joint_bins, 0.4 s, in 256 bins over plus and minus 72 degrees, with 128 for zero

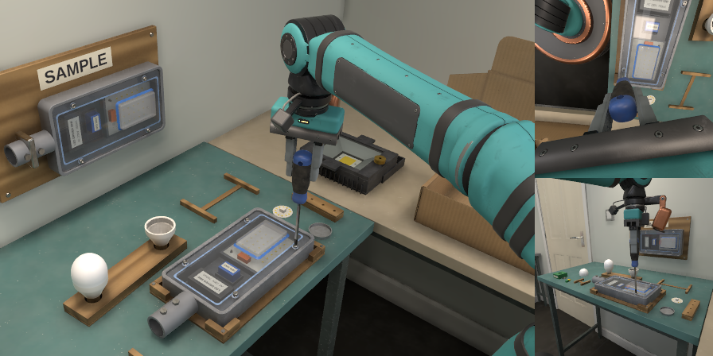R joints 3 -23 114 0 89 45, 424 -19 215, 0 -1 -100, 74 67 0, 31. Camera -263 468 751, 71 -43 -55, -49 -87 5

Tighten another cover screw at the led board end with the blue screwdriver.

129 128 128 129 128 45 51
